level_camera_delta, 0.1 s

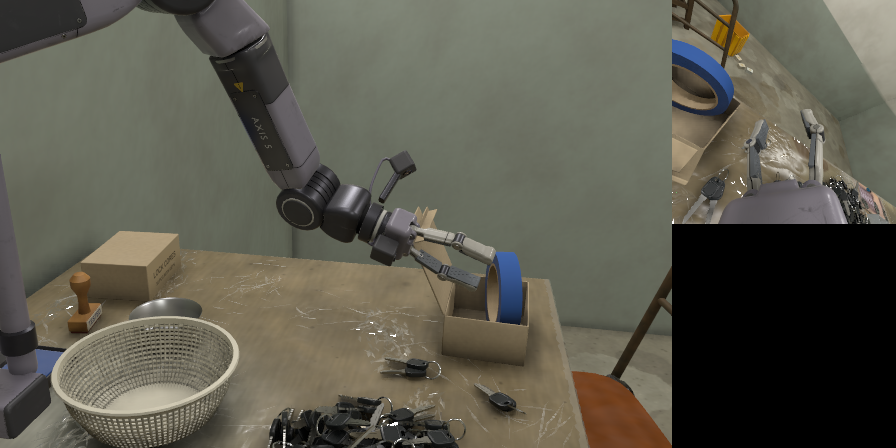R 150 292 659, 91 31 -28, 11 -82 -56, 44. Camera 437, 0 35 94, 100 0 0

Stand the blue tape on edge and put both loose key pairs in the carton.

R500500496511514501500
